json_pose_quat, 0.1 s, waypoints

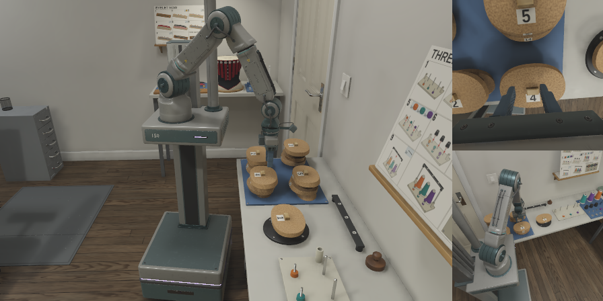R 245 425 132, 0 0 -100, 99 13 0, 44. Base. Camera 1455 407 740, -90 -12 -42, -12 99 -2
{"arm": {"position": [0.245, 0.425, 0.132], "rotation": [0.000, 0.659, 0.752, -0.001], "gripper": 0.044}, "base": [0.000, 0.000, 0.000]}

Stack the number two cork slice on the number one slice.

{"arm": {"position": [0.149, 0.400, 0.132], "rotation": [0.002, 0.659, 0.752, -0.003]}}
